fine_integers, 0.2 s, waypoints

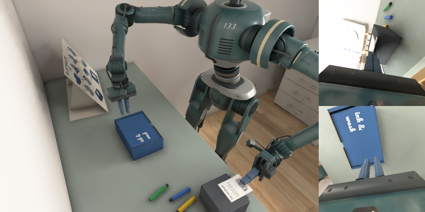R 523 -115 131, 3 12 -99, 98 -19 1, 14. L 382 406 79, 99 -6 -12, -12 1 -99, 0. Base. Camera 886 565 770, -49 -60 -63, -77 64 0
52254,-11486,13089,-23619,-19520,-1591,1407,38219,40616,7857,-12650,13442,-11887,24,0,0,0

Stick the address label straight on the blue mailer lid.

52261,-11428,13021,-23590,-19484,-1546,1407,37709,40592,9248,-12761,13593,-11762,0,-8,20,-1
